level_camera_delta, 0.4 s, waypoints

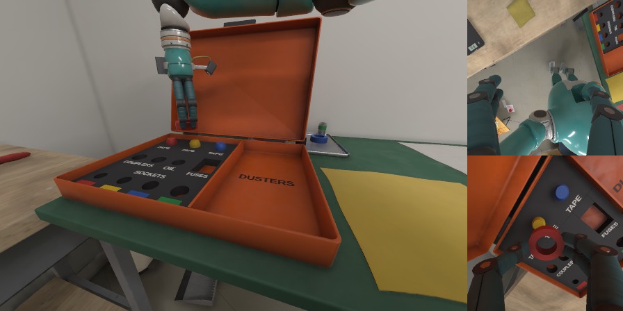R -119 69 394, 1 100 0, 38 0 -92, 46, tips 0 -31 145, 12 31 146, -12 32 146. L -295 -282 -119, 0 100 0, 73 0 68, 126, tips 0 75 145, 12 -74 147, -12 -74 147. Base. Head -43 23. Camera 1070, 0 39 92, 100 0 0

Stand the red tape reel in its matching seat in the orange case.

R446516531501487501485t500516496i500487497m500487497 L500500500500500500500 B500500500
